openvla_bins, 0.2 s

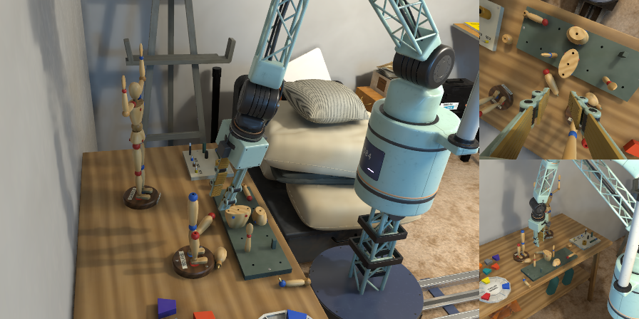R -54 107 1255, -29 75 60, 49 65 -58, 45. Camera 889, 7 -86 -50

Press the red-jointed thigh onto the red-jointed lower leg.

123 126 144 115 109 110 66
